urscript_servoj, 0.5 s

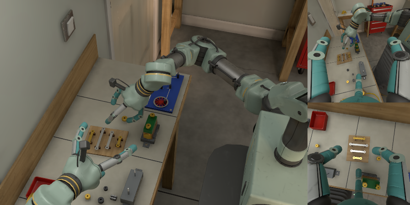R joints 84 44 -66 121 -152 113 -36, 544 -174 164, 55 11 -83, -25 -92 -29, 81, tips 0 -54 147, 40 23 147, -40 23 147. L joints 70 30 -22 92 -97 112 -131, 474 93 340, -15 -93 -34, -91 0 42, 142, tips 0 82 147, 71 -41 147, -71 -41 147. Torso joints 344. Camera 202 615 1158, 18 -65 -74, -96 -27 1
servoj([1.4618, 0.7653, -1.1600, 2.1163, -2.6567, 1.9757, -0.6257]) # right
rq_move(110) # right
set_thumb([0.000, -0.054, 0.147]) # right
set_index([0.040, 0.023, 0.147]) # right
set_middle([-0.040, 0.023, 0.147]) # right
servoj([1.2202, 0.5323, -0.3835, 1.6092, -1.6905, 1.9560, -2.2898]) # left
rq_move(0) # left
set_thumb([0.000, 0.082, 0.147]) # left
set_index([0.071, -0.041, 0.147]) # left
set_middle([-0.071, -0.041, 0.147]) # left
set_torso([0.344])

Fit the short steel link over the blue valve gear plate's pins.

servoj([1.4502, 0.6979, -1.2356, 1.9947, -2.6594, 1.9742, -0.0727]) # right
rq_move(185) # right
set_thumb([0.000, -0.034, 0.147]) # right
set_index([0.019, 0.011, 0.147]) # right
set_middle([-0.019, 0.011, 0.147]) # right
